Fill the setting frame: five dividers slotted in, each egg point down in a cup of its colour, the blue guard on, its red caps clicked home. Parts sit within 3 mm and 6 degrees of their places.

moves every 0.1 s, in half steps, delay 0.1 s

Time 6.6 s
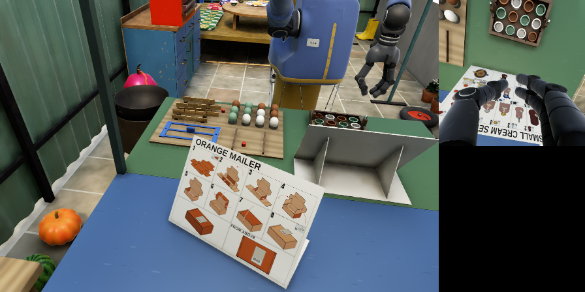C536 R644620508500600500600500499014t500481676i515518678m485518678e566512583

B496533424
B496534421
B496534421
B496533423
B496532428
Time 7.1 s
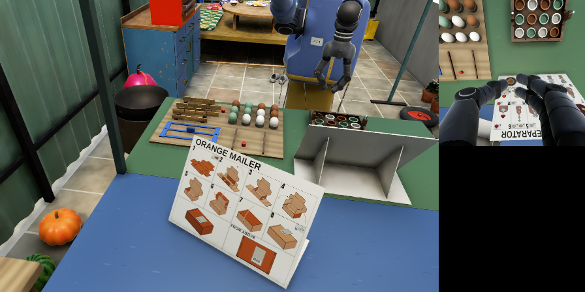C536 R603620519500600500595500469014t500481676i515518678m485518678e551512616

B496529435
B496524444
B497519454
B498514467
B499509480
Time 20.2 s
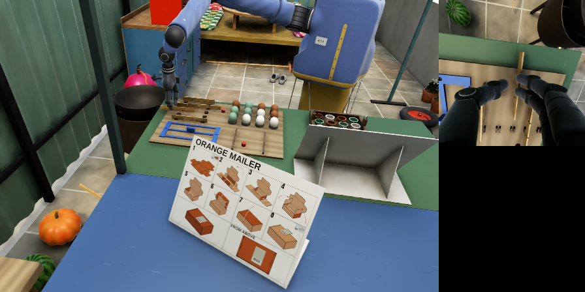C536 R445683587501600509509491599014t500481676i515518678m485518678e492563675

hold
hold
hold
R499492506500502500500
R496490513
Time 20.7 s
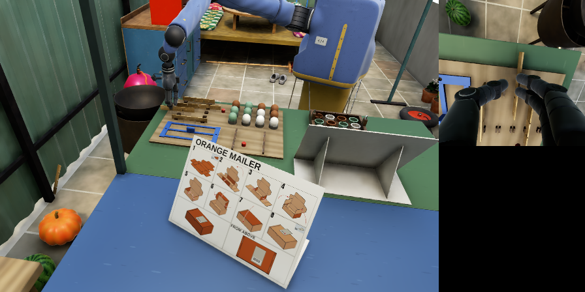C536 R445683587501600509509491599014t500481676i515518678m485518678e492563675

R492492521500502502500
R492498523500502502500
R495500515
R499502508
R501502504
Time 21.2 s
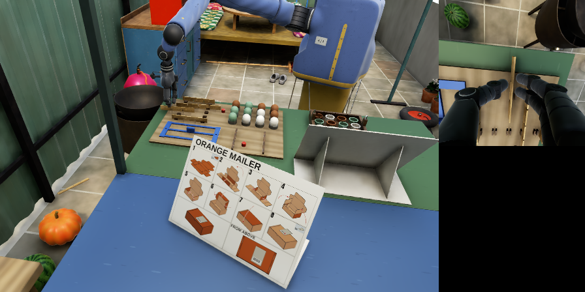C536 R442683591501600508510492599014t500481676i515518678m485518678e490563679

hold
hold
hold
hold
R512494500
R520492500
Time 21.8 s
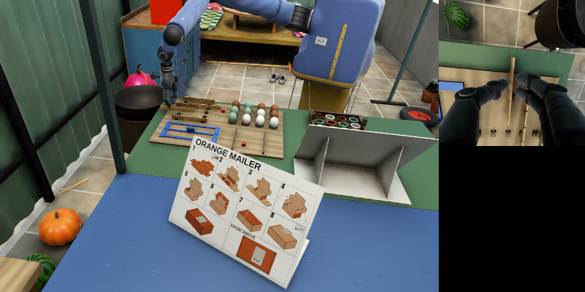C536 R442683592501600508510492599014t500481676i515518678m485518678e490563679

R518496499
R513502498
R508504499
hold
hold
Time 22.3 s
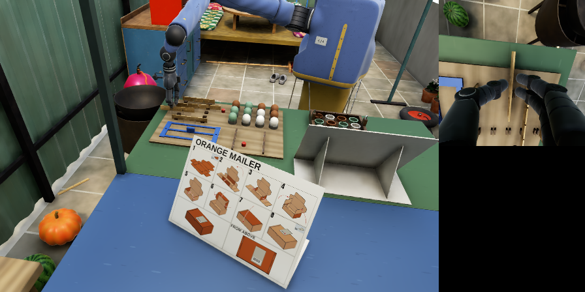C536 R445684592501600508510492599014t500481676i515518678m485518678e490563680

hold
hold
R502506500
R502516500
R502526500
R504528501
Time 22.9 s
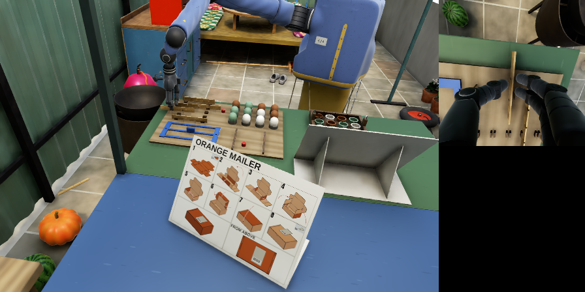C536 R445686591501600508510491599014t500481676i515518678m485518678e490564679

R504524501
R504516501e494530491
Re495524491
hold
Rt500497502
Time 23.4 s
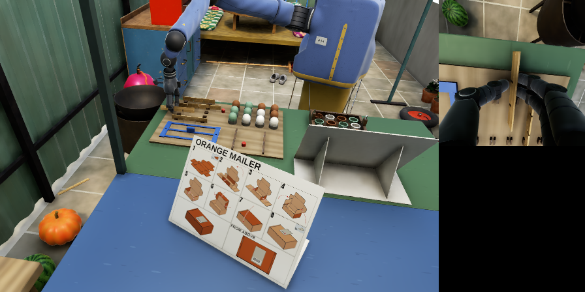C536 R445690591500600508510492599012t500483675i515518678m485518678e489568679

R503508505502500498500
Rt500496502
Rt500496503
Rt500495503
Rt500497502i500499500m500499500
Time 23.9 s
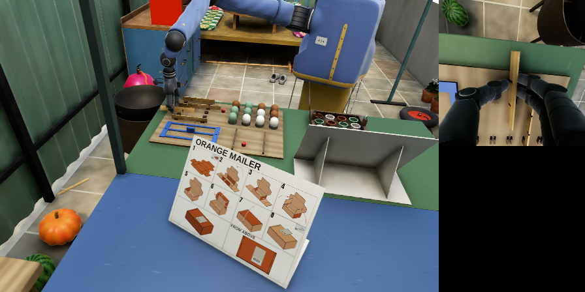C536 R445690591501600508510492599012t500483676i515518678m485518678e489568679

Rt500503501i500495500m500495500
hold
Rt500503501i500495500m500495500
Rt500504500i500495500m500495500
Rt500504500i500495500m500495500
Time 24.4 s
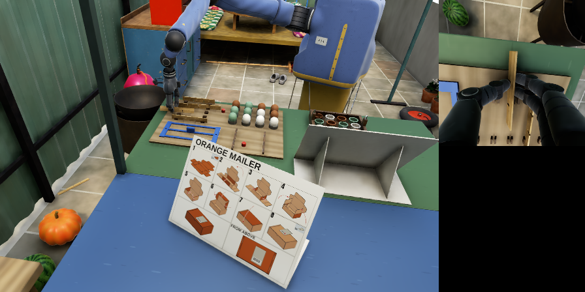C536 R445690591501600507510493599004t500485676i515512678m485512678e489568679

Rt500499500i500495500m500495500
R503510507t500504498i500497498m500497498
Rt500512495i500493496m500492496
Rt500519492i500489494m500488494
Rt500519492i500489495
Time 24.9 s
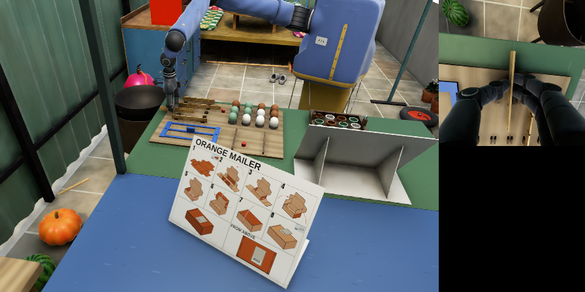C536 R445690591501600507510493599000t500486675i515509677m485508677e489568679

R503496507t500517492i500489495
R503482507
R506454503
R510424500
R527404497
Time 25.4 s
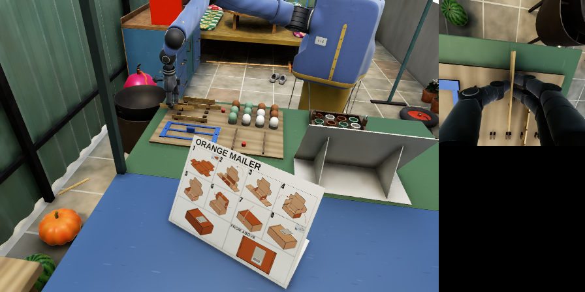C536 R445685592501600508510491599000t500488675i515509677m485509677e489566680

R546402492500502500500
R571422486e513458504
R594448484e510470500
R609474481e507484497
R613490479
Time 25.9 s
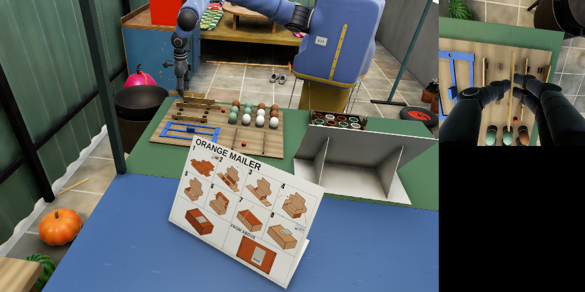C536 R462666589500600508511492599000t500488675i515509677m485509677e492555684

R615496480500502498500
R615496480
R615498480e506498479
R615498480e509496473
R618498478500502498500e509498469
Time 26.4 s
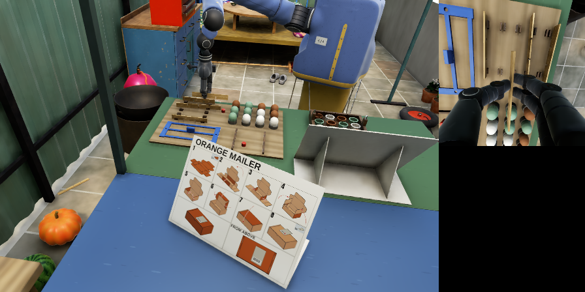C536 R491666584500600508512492599000t500488675i515509677m485509677e493553683

R615498480e514490466
R616498478e525470460
R616496478e526472458
R617496480e522486455
R613498479500502498500
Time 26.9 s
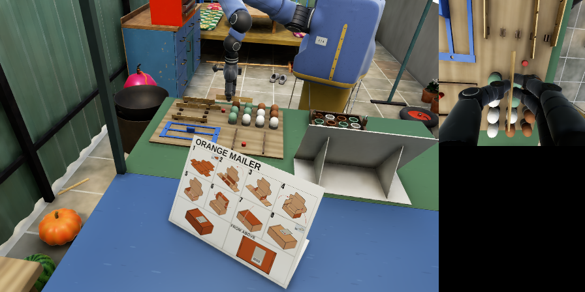C536 R520666578500600508513492599000t500488675i515509677m485509677e498546674

R613500479
R615500480
R615498480e526498446
R615496480e530494442
R615496480500502498500e530498442
